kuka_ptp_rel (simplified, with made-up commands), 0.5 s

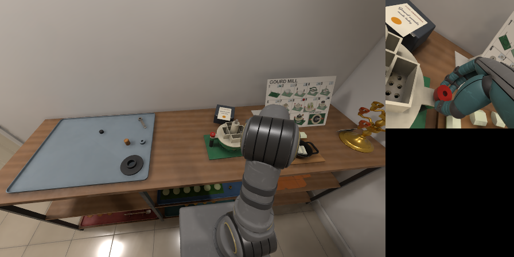R joints -8 19 -44 111 51 24 -45, 486 -217 118, 4 5 -100, 90 -43 2, 20, tips 12 21 104, 20 53 106, 5 53 105. Torso joints 488. Base. Head -6 47. Camera 19 150 660, 68 -7 -73, -10 -99 0

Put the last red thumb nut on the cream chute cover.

PTP_REL {A1 -0.33, A2 0.16, A3 -0.32, A4 -0.44, A5 -0.66, A6 0.52, A7 0.66}
GRIP(23.9)
SET_thumb({thumb_x -2.3, thumb_y -13.9, thumb_z 2.9})
SET_index({index_x 1.4, index_y 10.4, index_z 3.1})
SET_middle({middle_x 0.1, middle_y 3.9, middle_z 1.4})
